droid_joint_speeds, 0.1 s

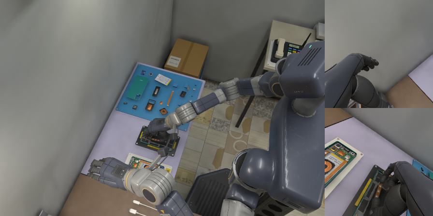R joints 11 40 -71 91 16 -73 55, 467 85 849, -5 16 -99, 97 26 -1, 22, tips 17 21 107, 17 71 108, 6 44 64, -10 42 57, -22 41 52. L joints 92 85 -57 110 82 -73 17, 453 391 1157, 26 0 -97, -97 0 -26, 96, tips 15 12 123, 21 -106 124, 4 -106 125, -12 -107 122, -28 -104 102. Torso joints 584. Base. Camera 195 613 2029, 23 -50 -84, -88 -48 4

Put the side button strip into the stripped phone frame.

[-0.22, -0.03, 0.05, -0.22, -0.15, 0.03, 0.27, 0.93, 0.000, 0.000, 0.000, 0.000, 0.000, 0.000, 0.000, 0.000, 0.000, 0.000, 0.000, 0.000, 0.000, 0.000, 0.000, 0.00, 0.00, 0.00, 0.00, 0.00, 0.00, 0.00, 0.00, 0.000, 0.000, 0.000, 0.000, 0.000, 0.000, 0.000, 0.000, 0.000, 0.000, 0.000, 0.000, 0.000, 0.000, 0.000, 0.000, 0.000, 0.000, 0.00]
